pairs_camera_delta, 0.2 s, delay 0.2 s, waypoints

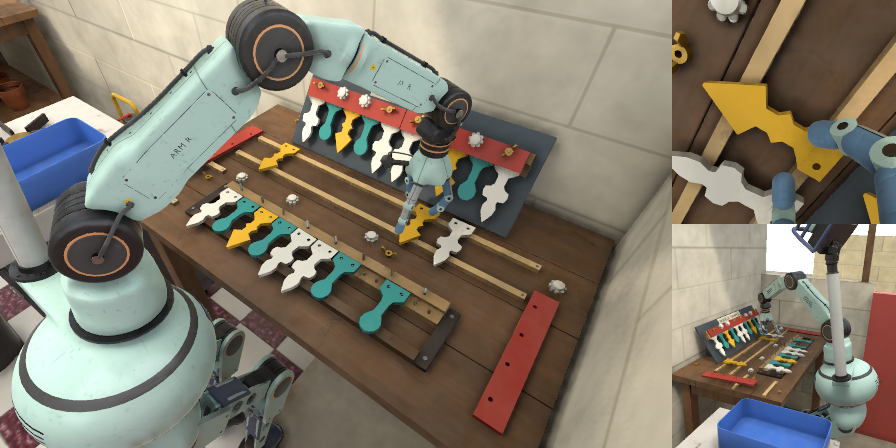R 190 -36 890, -4 75 66, 59 -51 62, 85, tips 0 -95 140, 24 14 146, -25 14 146. Base. Camera 676, -2 -70 -71

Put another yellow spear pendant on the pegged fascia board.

position x=+0 y=+7 z=+7 rotation rx=+0.2 ry=+0.2 rz=-0.2 index index_x=+0 index_y=+0 index_z=+0 middle middle_x=+0 middle_y=+0 middle_z=+1 | base forward=+0 left=+0 turn_left=+0.0
